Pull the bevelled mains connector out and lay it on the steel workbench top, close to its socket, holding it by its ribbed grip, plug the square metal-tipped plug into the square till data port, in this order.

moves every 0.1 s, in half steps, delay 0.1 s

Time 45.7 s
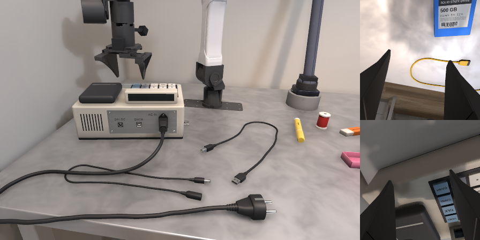C526 R464550426499600501599501483075 L661551333500600503599501484075

hold
R501494496
R503484491500498500500
R508472477502496501500
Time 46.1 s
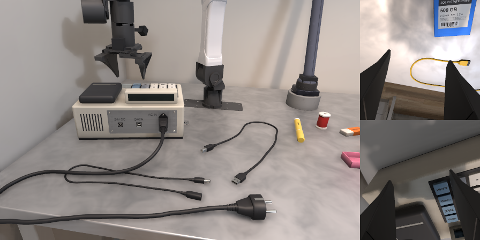C526 R465549425499600501599501484075 L661551333500600503599501484075

R512464464502494501500
R522460446502492501500
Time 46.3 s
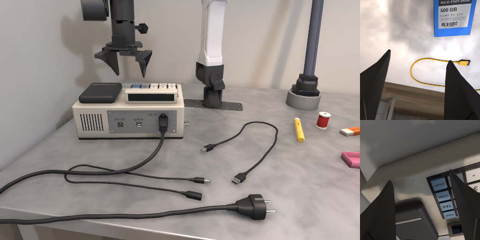C526 R466546421499600501599501486075 L661551333500600503599501484075

R533462427504492499496
R544472407505490497500
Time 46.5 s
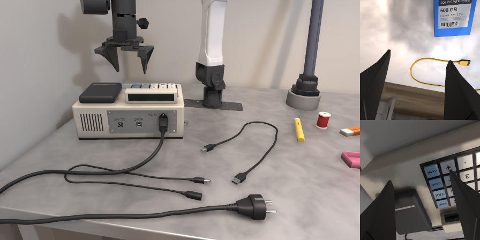C526 R468543417499600501599502488075 L661551333500600503599501484075

R552484395505490497483
R554496396504490499500
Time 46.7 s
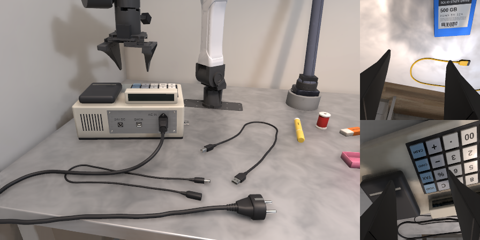C526 R473540407499600503600501492060 L661551333500600503599501484075

R551502401504490499489
R544508407504490499500
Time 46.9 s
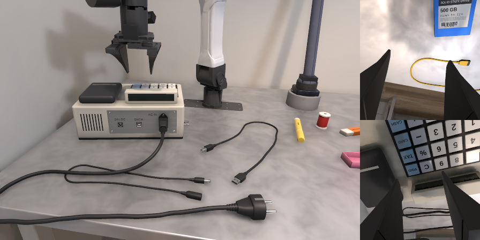C526 R479540394500600504600501496045 L661551333500600503599501484075

R533512416504490499500
R525514426504490499500
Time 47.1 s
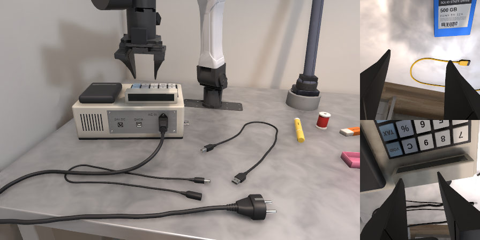C526 R483542386500600505600500500045 L661551333500600503599501484075

R518516441504492499500
R513514456504494499500
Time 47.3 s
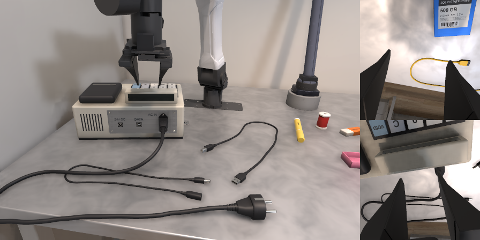C526 R484543381500600506600500502045 L661551333500600503599501484075

R509510473502496501500
R505504485502496501500
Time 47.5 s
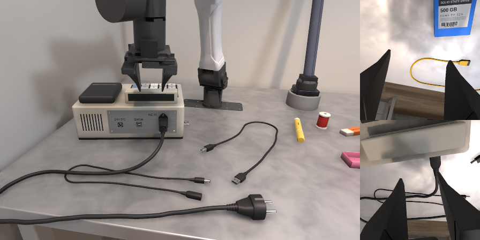C526 R486544377500600507600500504045 L661551333500600503599501484075

R503502492502498501500
hold
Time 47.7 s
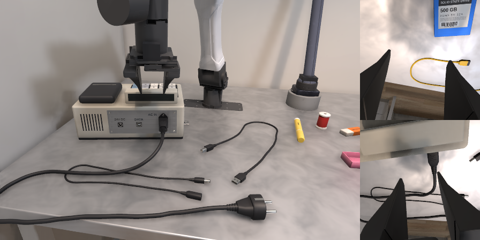C526 R486544376500600507600499505045 L661551333500600503599501484075

hold
R498502499502500501497
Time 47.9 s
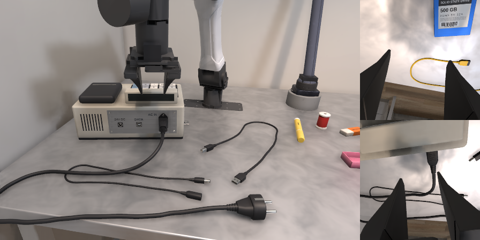C526 R486544376500600507600499505045 L661551333500600503599501484075

R503512499508502501500
R507526498516502503500
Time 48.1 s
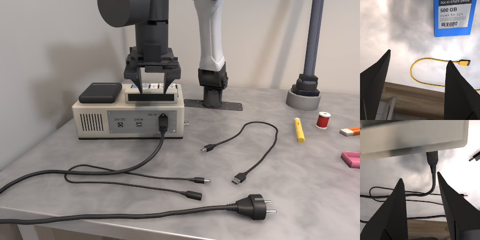C526 R487545376500600509600499505045 L661551333500600503599501484075

R515548494528504503500
R520566492535506503500
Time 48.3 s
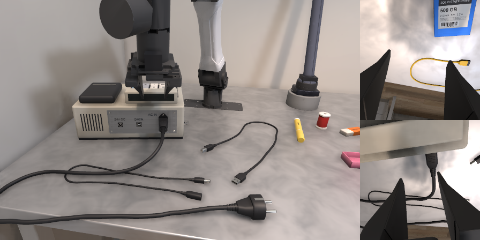C526 R488551375499598520600500503042 L661551333500600503599501484075

R521576494537508504500
R520572498534506505500
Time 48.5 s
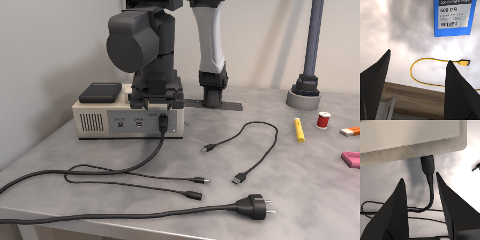C526 R490557375499596529600501501042 L661551333500600503599501484075

R515558507527504501500
R509546516522502497500
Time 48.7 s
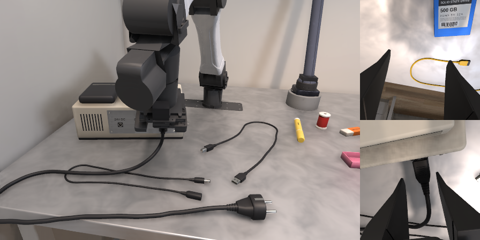C526 R491564375499592540600501499042 L661551333500600503599501484075

R502532518516502497500
R502522513511500498497
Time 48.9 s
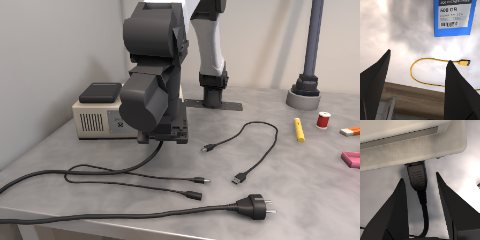C526 R492566377500590543600501499042 L661551333500600503599501484075

R502514507505500497497
R501508504503500499500
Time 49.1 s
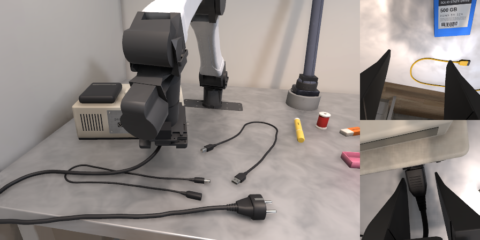C526 R492567377501589545600500499039 L661551333500600503599501484075

hold
R499504502502500501461
